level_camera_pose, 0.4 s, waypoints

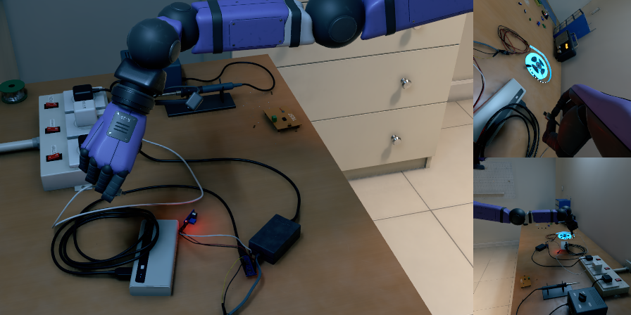R -195 636 766, -34 94 5, -14 0 -99, 0, tips 17 37 104, 19 58 104, 7 32 73, -8 28 67, -17 31 59. Base. Camera 1515, 0 60 80, 100 0 0
R451659441466594505486500401000t500500500i500500500m500500500r500500500l500500500 B500500500

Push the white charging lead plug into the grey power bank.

R451675441466594505486500401000t500503498i501496498r500500498l501500501
